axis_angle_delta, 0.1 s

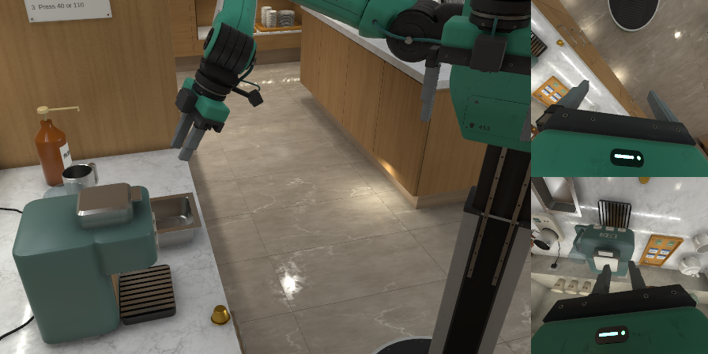R 492 -565 403, 31 -36 -88, 51 84 -16, 33. L 496 -71 571, 0 0 -100, 0 100 0, 110. Camera 1121 -22 825, -75 -43 -51, -49 87 0

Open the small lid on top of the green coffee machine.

right position: 0.3 -1.5 -2.4; rotation: -0.43 -0.60 -0.68 9.6; gripper: 2.5
left position: 0.0 0.0 0.0; rotation: -0.62 -0.79 0.02 0.1
